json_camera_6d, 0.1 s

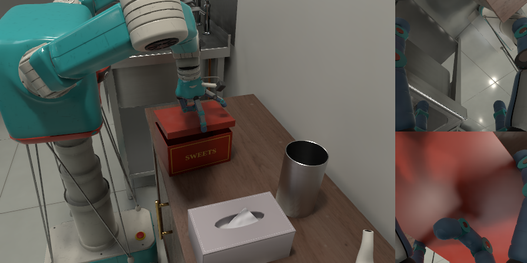R -10 -41 903, 9 84 53, -92 27 -27, 66, tips 0 -97 106, 72 0 121, 0 -17 79, -75 0 120. L -151 -358 1172, 0 83 56, 26 54 -80, 126, tips 0 73 123, 73 0 123, 0 -73 123, -73 0 123. Camera 613, 0 -83 -56
{"right": {"position": [-0.010, -0.041, 0.903], "rotation": [0.376, 0.466, -0.801, -0.922, 0.272, -0.274], "gripper": 0.066, "thumb": [0.000, -0.097, 0.106], "index": [0.072, 0.000, 0.121], "middle": [0.000, -0.017, 0.079], "ring": [-0.075, 0.000, 0.120]}, "left": {"position": [-0.151, -0.358, 1.172], "rotation": [0.964, -0.150, 0.218, 0.265, 0.544, -0.796], "gripper": 0.126, "thumb": [0.000, 0.073, 0.123], "index": [0.073, 0.000, 0.123], "middle": [0.000, -0.073, 0.123], "ring": [-0.073, 0.000, 0.123]}}

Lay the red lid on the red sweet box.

{"right": {"position": [-0.011, -0.041, 0.903], "rotation": [0.375, 0.465, -0.802, -0.923, 0.272, -0.274], "gripper": 0.066, "thumb": [0.000, -0.098, 0.105], "index": [0.054, 0.000, 0.126], "middle": [0.000, -0.017, 0.079], "ring": [-0.061, 0.000, 0.125]}, "left": {"position": [-0.151, -0.358, 1.172], "rotation": [0.964, -0.151, 0.217, 0.265, 0.544, -0.796], "gripper": 0.126, "thumb": [0.000, 0.073, 0.123], "index": [0.073, 0.000, 0.123], "middle": [0.000, -0.073, 0.123], "ring": [-0.073, 0.000, 0.123]}}
